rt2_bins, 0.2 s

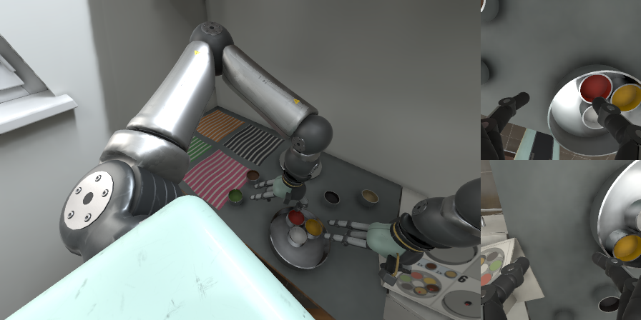R 422 -111 892, 1 0 -100, -14 99 -1, 79, tips 0 -50 145, 23 102 129, 0 47 147, -23 102 129. L 394 137 881, 4 2 -100, 41 -91 0, 79, tips 0 49 145, 23 -103 129, 0 -47 147, -23 -103 129. Base. Head 45 48. Camera 110 56 1388, 47 47 -74, 71 -71 0

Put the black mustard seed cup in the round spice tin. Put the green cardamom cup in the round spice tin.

0 137 141 127 129 127 119 96 128 128 128 128 128 128 128 128 128 128 128 128 123 143 128 128 130 157 95 128 128 128 128 128 128 128 128 128 128 128 128 128 128 128 128 128
